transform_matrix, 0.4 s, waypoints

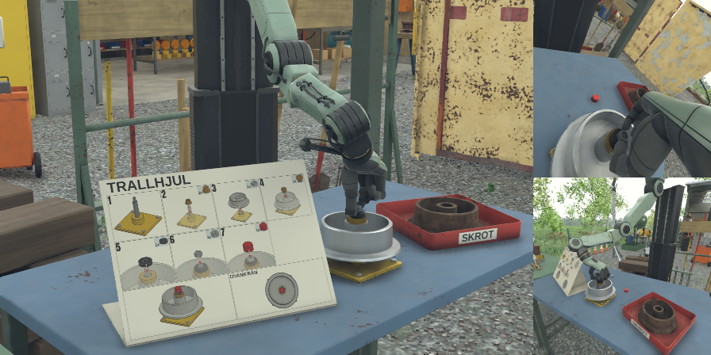R 592 105 126, -3 3 -100, -73 68 4, 12, tips 22 34 129, 23 79 130, 8 52 89, -13 48 80. Base. Camera 2029 -529 614, -93 27 -25, 28 96 0
matrix: -0.683 -0.730 -0.025 0.592 -0.731 0.682 0.031 0.105 -0.005 0.040 -0.999 0.126; gripper: 0.012; thumb: 0.022 0.034 0.129; index: 0.023 0.079 0.130; middle: 0.008 0.052 0.089; ring: -0.013 0.048 0.080
base: 0.000 0.000 0.000

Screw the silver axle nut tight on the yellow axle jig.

matrix: -0.702 -0.712 -0.025 0.592 -0.712 0.701 0.031 0.106 -0.004 0.039 -0.999 0.126; gripper: 0.008; index: 0.024 0.070 0.130; ring: -0.014 0.048 0.079
